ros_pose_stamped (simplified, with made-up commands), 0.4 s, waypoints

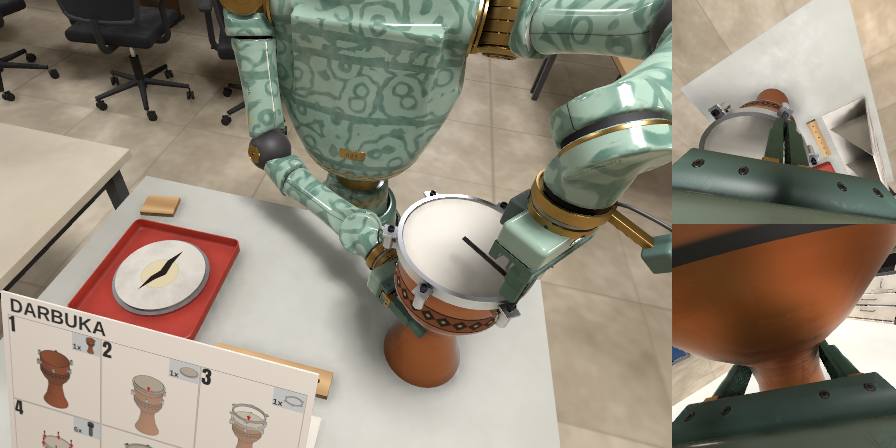R 486 222 129, 63 77 -10, 77 -63 0, 82. L 570 267 343, 0 0 -100, 74 -67 0, 4. Base. Camera 895 109 732, -68 -12 -72, -23 97 5
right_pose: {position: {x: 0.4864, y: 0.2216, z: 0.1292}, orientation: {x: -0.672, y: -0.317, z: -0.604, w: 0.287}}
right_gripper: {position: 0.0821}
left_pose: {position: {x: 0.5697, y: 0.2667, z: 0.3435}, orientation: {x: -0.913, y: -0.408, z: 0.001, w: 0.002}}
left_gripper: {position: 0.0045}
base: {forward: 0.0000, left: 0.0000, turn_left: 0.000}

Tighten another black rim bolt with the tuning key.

right_pose: {position: {x: 0.4861, y: 0.2218, z: 0.1296}, orientation: {x: -0.671, y: -0.318, z: -0.604, w: 0.288}}
right_gripper: {position: 0.0716}
left_pose: {position: {x: 0.5684, y: 0.2667, z: 0.3399}, orientation: {x: -0.930, y: -0.366, z: 0.001, w: 0.002}}
left_gripper: {position: 0.0002}
base: {forward: 0.0000, left: 0.0001, turn_left: 0.000}
